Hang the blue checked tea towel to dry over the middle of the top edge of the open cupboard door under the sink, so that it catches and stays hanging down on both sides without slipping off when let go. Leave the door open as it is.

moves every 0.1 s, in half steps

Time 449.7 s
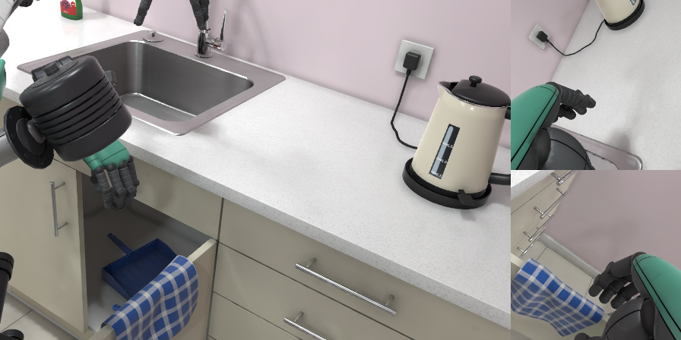C530 R456644456500600500585500448043t515518624i521576625m504576625r488577621l472579609e461572394 L472578509501600500403501477096t515512623i521394624m504394625r487393622l472396602e395574553

hold
hold
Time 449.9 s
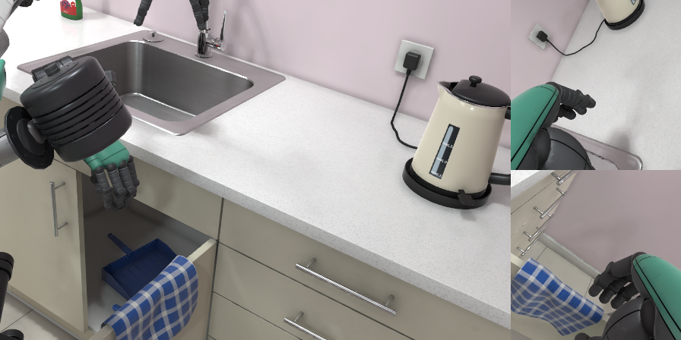C530 R456644456500600500585500448043t515518624i521576625m504576625r488577621l472579609e461572394 L472578510501600500403501477096t515512623i521394624m504394625r487393622l472396602e395574553

hold
hold
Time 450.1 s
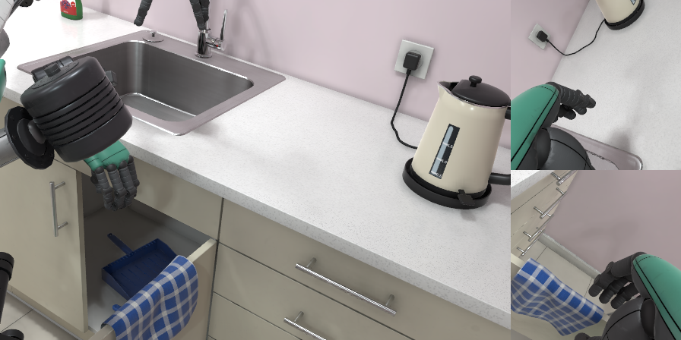C530 R456644456500600500585500448043t515518624i521576625m504576625r488577621l472579609e461572394 L472578510501600500403501477096t515512623i521394624m504394625r487393622l472396602e395574553

hold
hold
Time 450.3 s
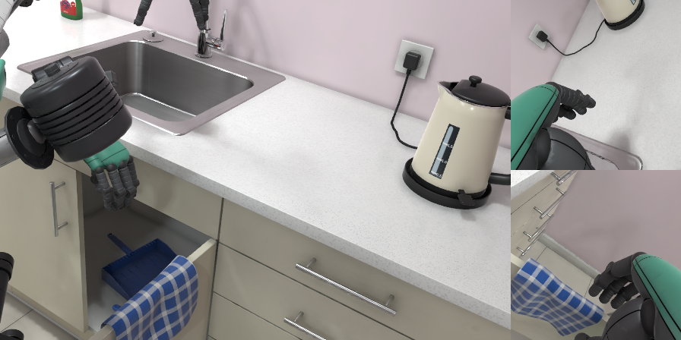C530 R456644456500600500585500448043t515518624i521576625m504576625r488577621l472579609e461572394 L472578510501600500403501477096t515512623i521394624m504394625r487393622l472396602e395574553

hold
hold
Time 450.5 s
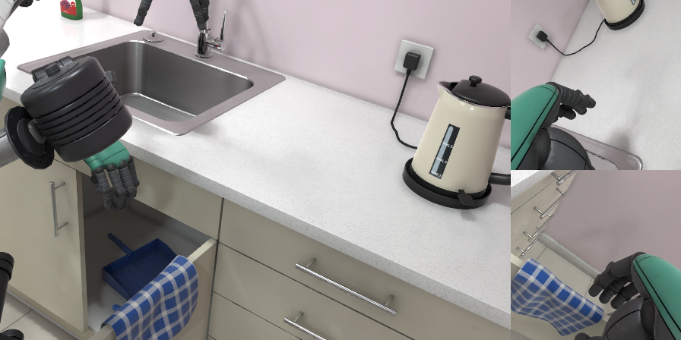C530 R456644456500600500585500448043t515518624i521576625m504576625r488577621l472579609e461572394 L472578510501600500403501477096t515512623i521394624m504394625r487393622l472396602e395574553

done
